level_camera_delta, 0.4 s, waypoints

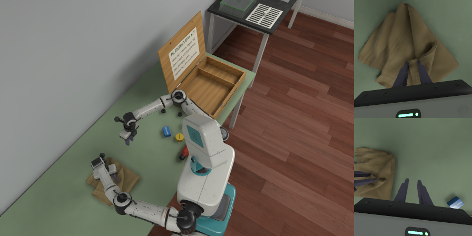R -299 1478 868, -14 99 2, 53 6 84, 30. L -396 1594 653, 12 99 3, 95 -12 30, 30. Base. Camera 1621, 0 81 58, 100 0 0

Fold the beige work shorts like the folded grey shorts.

R500500500 L499499500500499500480 B500500500
